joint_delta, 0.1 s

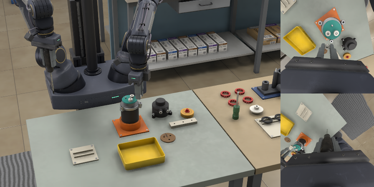R joints 46 -8 55 97 -13 90 -129, 338 -234 326, 0 0 -100, -67 -74 0, 29. L joints -26 27 -5 95 -18 66 83, 448 98 177, 0 0 -100, -80 60 0, 17. Torso joints 531. Base. Camera 1968 -352 1146, -82 24 -52, 30 95 -2

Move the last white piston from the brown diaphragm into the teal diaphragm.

R500500500500500500500490 L452488511547503485563495 B500500500
